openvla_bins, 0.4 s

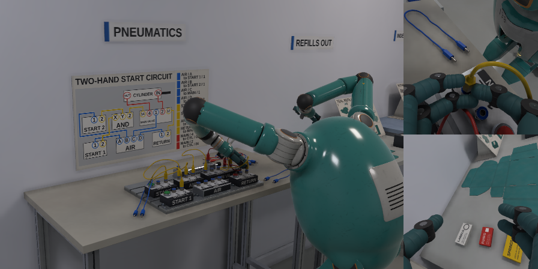R 523 -88 2168, 26 25 93, 82 46 -35, 71, tips 0 -45 144, 12 43 145, -12 43 145. L 189 136 1846, 76 64 11, 4 13 -99, 0, tips 0 9 130, 12 -14 133, -12 2 128. Base. Camera 1489, 2 -97 -24

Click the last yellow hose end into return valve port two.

128 128 128 128 128 128 143 128 128 128 128 128 128 128 128 128 128 132 129 128 128 128 0 128 126 126 128 130 126 128 130 126 128 128 128
